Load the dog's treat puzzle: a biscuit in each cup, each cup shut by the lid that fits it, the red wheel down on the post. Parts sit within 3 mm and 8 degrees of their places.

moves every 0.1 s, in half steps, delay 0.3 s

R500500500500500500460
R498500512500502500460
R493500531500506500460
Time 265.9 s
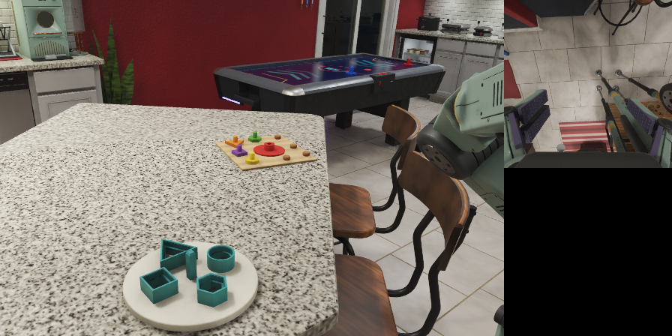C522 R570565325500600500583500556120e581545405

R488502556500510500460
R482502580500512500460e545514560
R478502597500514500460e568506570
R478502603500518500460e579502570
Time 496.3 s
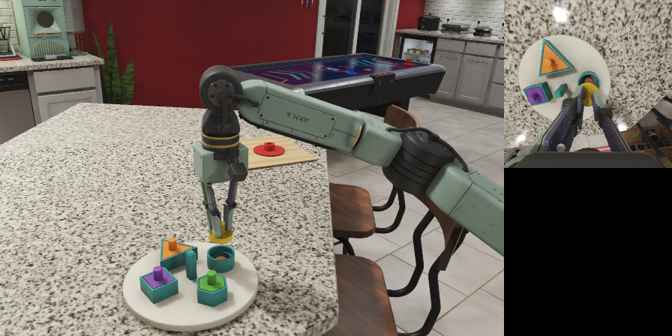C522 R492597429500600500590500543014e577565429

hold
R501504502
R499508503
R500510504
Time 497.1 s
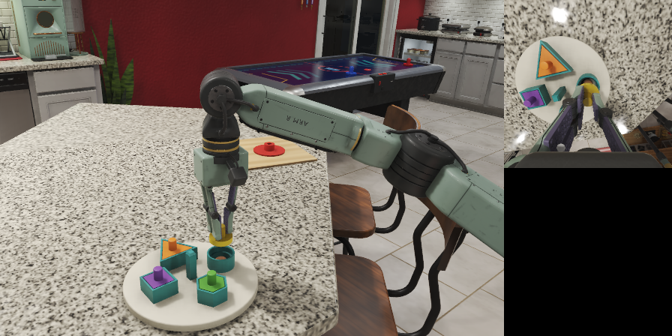C522 R492599430500600500590500543014e577566430

R500510500
R500510500
R500510500
R500510500
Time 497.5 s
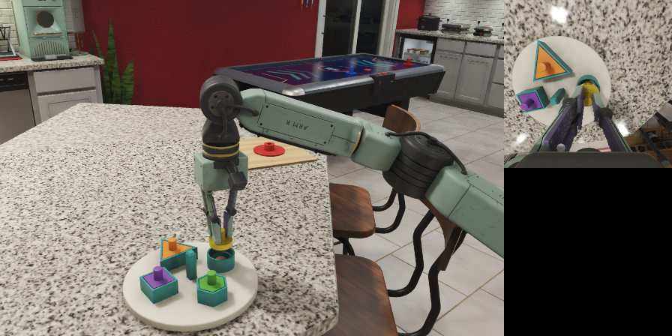C522 R492601430500600500590500543014e578567430

R500510500
R500510500
R500510500
R500510500
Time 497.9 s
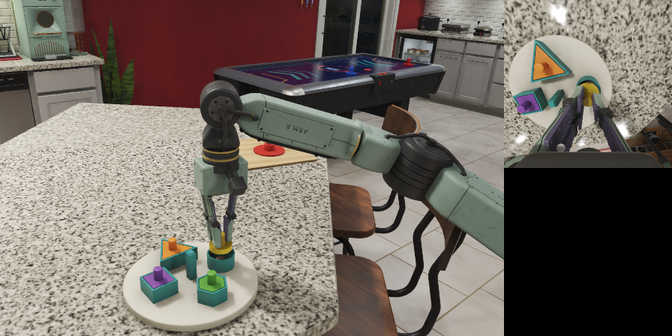C522 R491603430500600500590500543014e578568431

R500510500
R500510500
R500510500
R500510500
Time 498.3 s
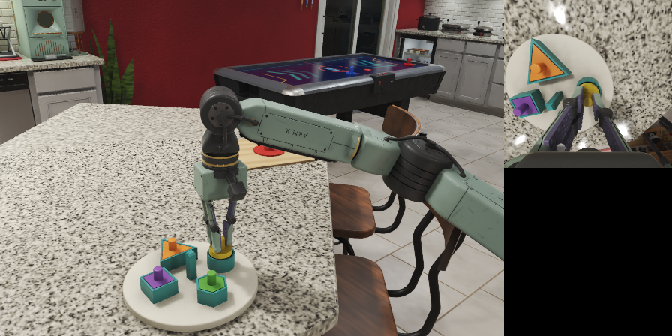C522 R491605430500600500590500543014e578569432

R500510500
hold
R500502500
hold
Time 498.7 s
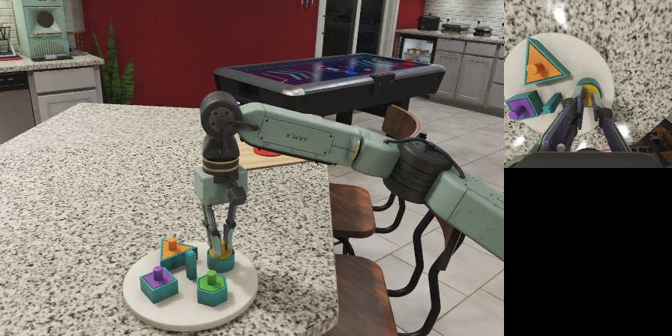C522 R491608430500600500590500543014e579570432

hold
hold
hold
R501502502
hold
hold
hold
R500502500500500500514
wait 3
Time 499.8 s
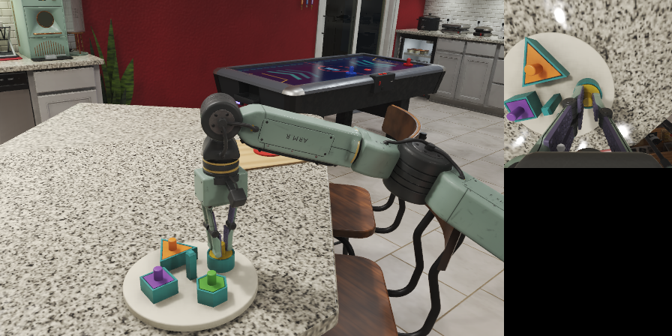C522 R492608431500600500590500543014e579570433

hold
hold
hold
hold
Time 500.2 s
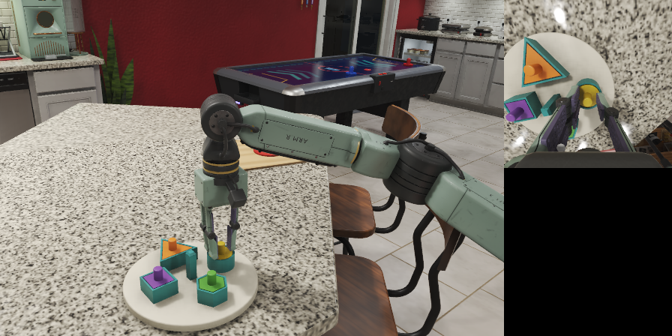C522 R492608431500600500590500543028e579571433

R500480500
R500458500
R499434498
R499414496500500500526
R497406482
R499412464
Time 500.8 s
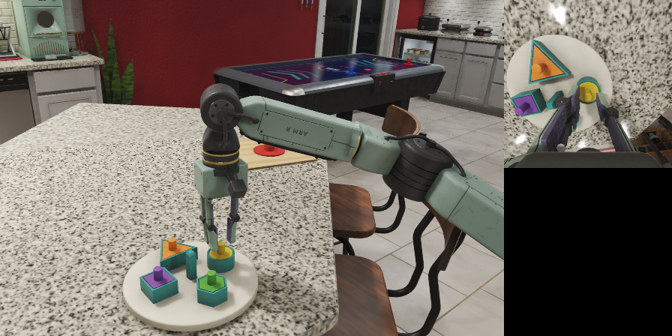C522 R492602431500600500590500543028e578568432

R497432437
R494452414
R494478403
R495494399
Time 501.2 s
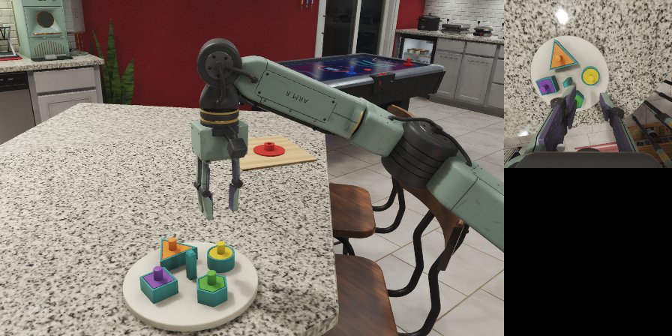C522 R491581423500600499590500543048e574557422

R493500400
R495500410
R495500427
R496500452
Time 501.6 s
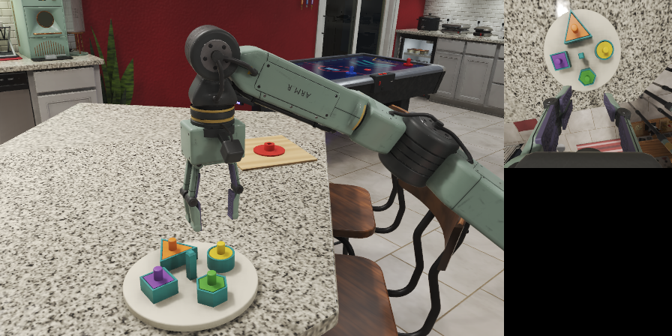C522 R490579404500600500590500543054e571555418

R499500477
hold
R500500500
hold
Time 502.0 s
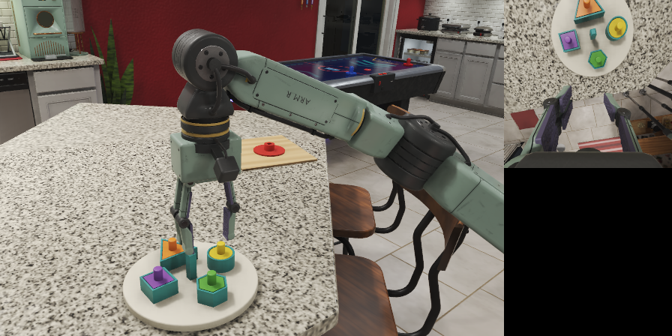C522 R489579390500600500590500543054e568555414

hold
B498499501
B495497502
B492495503
B489494505
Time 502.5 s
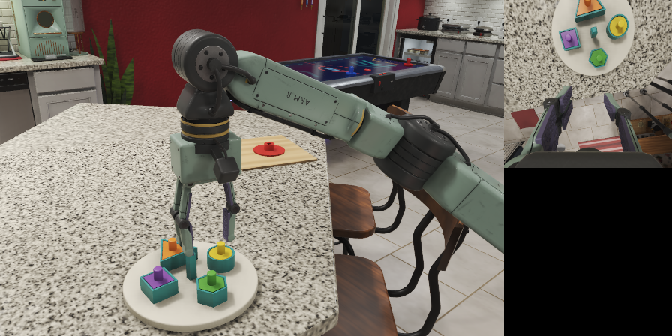C522 R489579390500600500590500543054e568555414

B486492506
B482490508
B479488509
B476486511
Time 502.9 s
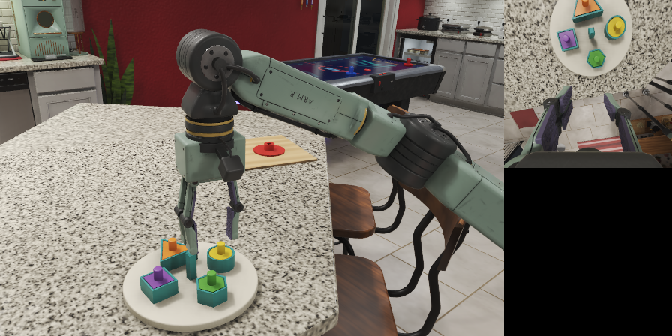C522 R491579391500600500590500544054e570555416

B473484512
B470482513
B467481514
B464479515
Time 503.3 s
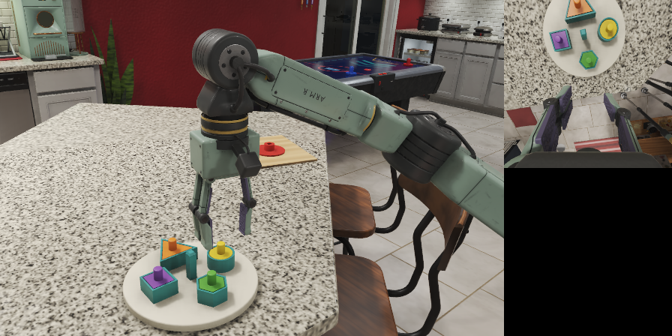C522 R496579395500600500589500546054e574555422

B462477516
B460476518
B457474519
B455473520
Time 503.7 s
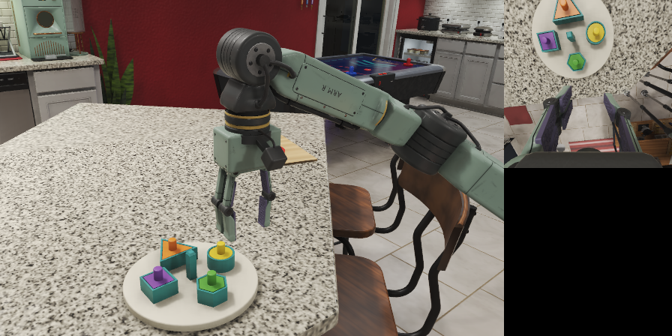C522 R504579401500600500586500550054e581555431

B452471521
B449470522
B447469523
B445467524
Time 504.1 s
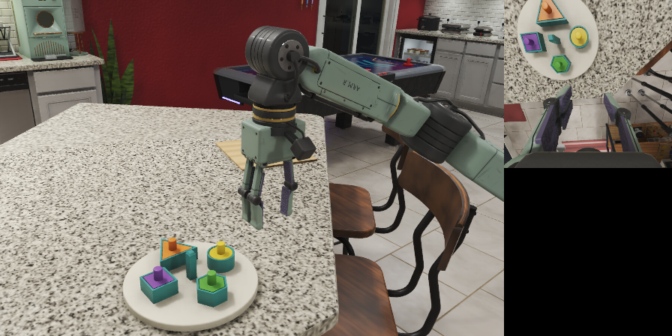C522 R514579410500600500584500555054e589555445

B444466525
B442465525
B442465525
B440464526
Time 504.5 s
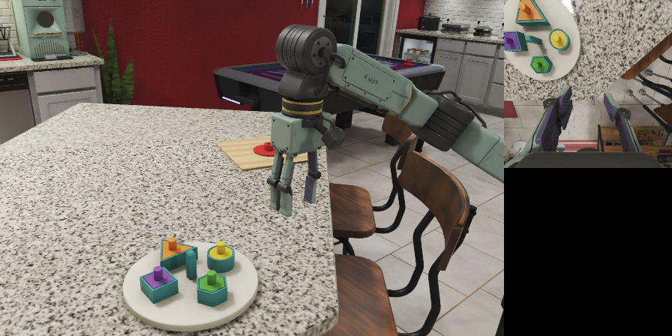C522 R527579424500600500579500561054e600555466

B439463527
B438463528
B437462528
B436461528
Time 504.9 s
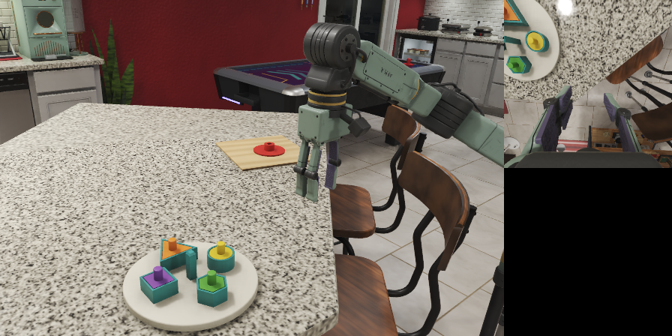C522 R539579438500600500574500567054e609555487

B436461528
B436461528
B436461528
B435461528
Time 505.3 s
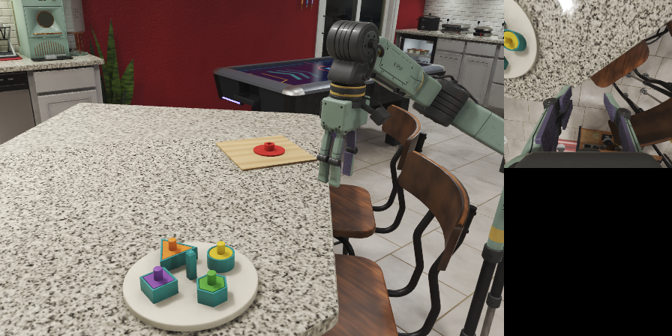C522 R551579455500600500568500573054e616555509

B434460529
B435461529
B435460529
B437462528
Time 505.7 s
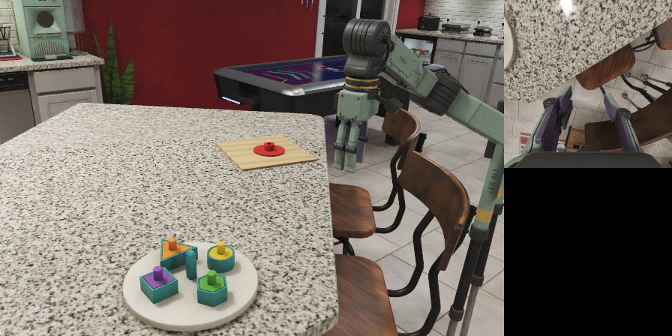C522 R560579470500600500562500578054e620555526

B437462528
B438463527
B438463527
B440464526
